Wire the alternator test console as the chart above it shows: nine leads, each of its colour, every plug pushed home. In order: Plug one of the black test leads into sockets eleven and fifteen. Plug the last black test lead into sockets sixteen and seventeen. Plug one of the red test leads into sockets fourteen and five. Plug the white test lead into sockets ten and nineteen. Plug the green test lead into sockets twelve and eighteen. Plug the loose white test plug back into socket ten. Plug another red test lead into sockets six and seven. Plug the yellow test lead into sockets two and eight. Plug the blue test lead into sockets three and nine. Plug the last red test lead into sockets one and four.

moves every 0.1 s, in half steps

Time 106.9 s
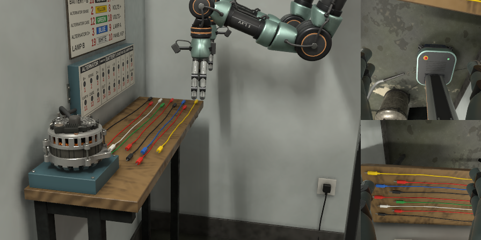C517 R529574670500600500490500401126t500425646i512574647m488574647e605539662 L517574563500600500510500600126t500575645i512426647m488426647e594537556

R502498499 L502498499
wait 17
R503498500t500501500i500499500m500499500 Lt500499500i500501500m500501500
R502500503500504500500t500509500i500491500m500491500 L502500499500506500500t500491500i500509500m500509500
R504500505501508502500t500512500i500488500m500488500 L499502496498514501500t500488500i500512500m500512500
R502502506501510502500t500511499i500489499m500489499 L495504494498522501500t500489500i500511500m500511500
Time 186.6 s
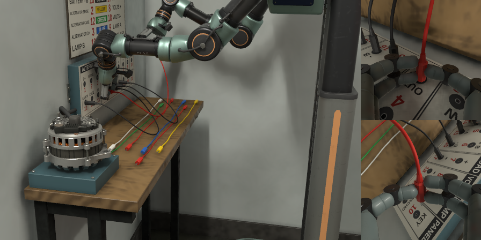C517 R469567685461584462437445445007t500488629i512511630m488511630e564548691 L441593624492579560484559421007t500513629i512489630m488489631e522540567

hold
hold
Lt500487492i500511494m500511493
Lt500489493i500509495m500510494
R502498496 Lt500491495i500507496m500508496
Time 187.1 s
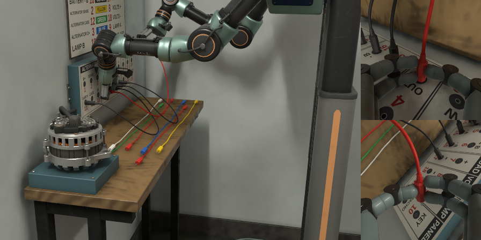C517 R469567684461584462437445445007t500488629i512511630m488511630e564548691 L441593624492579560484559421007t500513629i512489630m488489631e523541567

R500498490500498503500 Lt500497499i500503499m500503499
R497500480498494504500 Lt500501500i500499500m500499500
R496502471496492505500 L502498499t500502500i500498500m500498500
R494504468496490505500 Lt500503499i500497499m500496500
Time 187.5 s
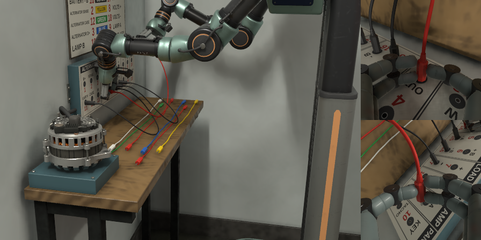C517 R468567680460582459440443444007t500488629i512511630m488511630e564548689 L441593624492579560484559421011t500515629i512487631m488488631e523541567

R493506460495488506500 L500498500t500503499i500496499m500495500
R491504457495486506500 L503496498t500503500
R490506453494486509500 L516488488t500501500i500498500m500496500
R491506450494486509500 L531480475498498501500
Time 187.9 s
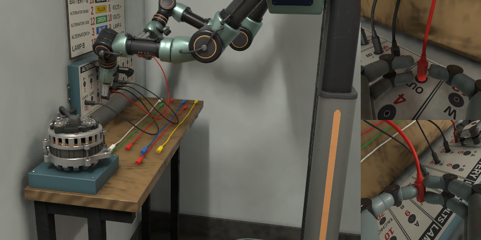C517 R465569671460578452449438440007t500488629i512511630m488511630e562549683 L443591622492579560484559421018t500518629i512484630m488483631e524542566

R492506449493486508500 L542480462496490498500
R492504449493486508500 L543484454494480495500t500500501
R491506450494486509500 L532492449491472491500
R490508453494486509500i500486491 L519498449489468491500i500499501
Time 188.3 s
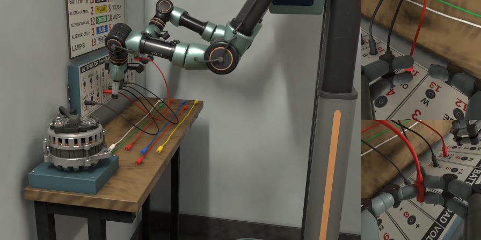C517 R463571660461573444459432439007t500488629i512511630m488511630e561550677 L450589613486583554499555416018t500518630i512484630m488482631e534549563

R489508451494484509500 L514502448489464491500
R489506451493484508500 L514502448489464491500m500501500
R491506450493486508500 L514502445489464491500
R492506451494486509500 L514500445489464491500
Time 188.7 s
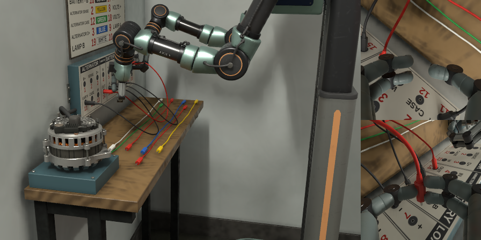C517 R461572650464569437470427438007t500488629i512511630m488511630e558550671 L452590601478588542524547415018t500518630i512483631m488483631e541553560

R491506450494486509500 L516500447487464489500
R489506451494486509500 L515500449487464489500
R489506454495486506500 L515502449489464491500
R489506458495486506500 L514500448489464491500
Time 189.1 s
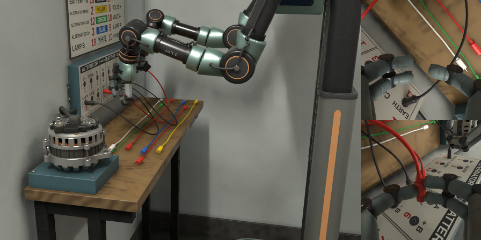C517 R458574640467564430481423439007t500488629i512511630m488511630e556549666 L455590590475593529549537422018t500518630i512483631m488483631e545554557

R487504465495490506500 L514500448487464489500
R486506473496494505500 L512500449489466491500
R481506481 L512502449487466492500
R479506488498498501500 L514502448486464491500
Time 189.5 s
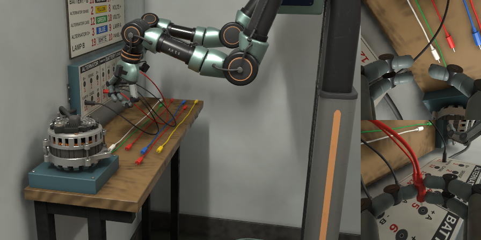C517 R454576634469561428486421440007t500488629i512511630m488511630e552546664 L457591579476596514570527434018t500518630i512483631m488483631e546555555

R479506491500498500500 L513500451489464491500
R478506494 L513500451489466491500
R482504496 L512502459490472493500
R486502498 L509500469492478493500
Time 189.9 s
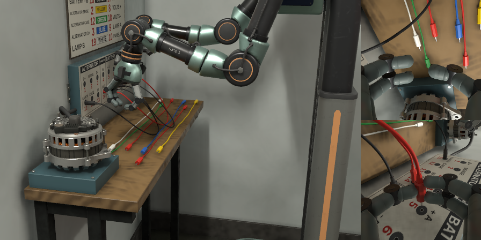C517 R450577633470561427486422440007t500488629i512511630m488511630e547543664 L459592569480598502585518450018t500518630i512483631m488483631e546556552

L507498480495486496500
L505498486496490498500
R503498500
L502498499
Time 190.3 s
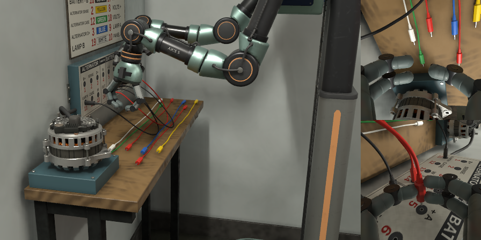C517 R449578633469561427486422440007t500488629i512511630m488511630e546542664 L460592567482598499588516455018t500518630i512483631m488483631e546555551

hold
hold
R497498502501504504500
R494496505501508509500
R492498503500506507500
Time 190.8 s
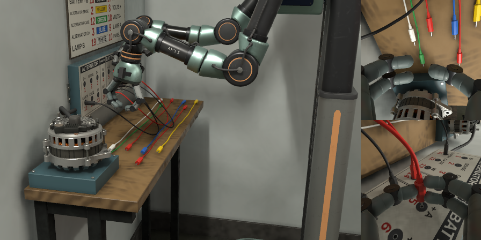C517 R448577634465561429487421440007t500488629i512511630m488511630e547543664 L460592567482598499588516455018t500518630i512483631m488483631e546555551

R490500500
R490502500
R491498501
hold
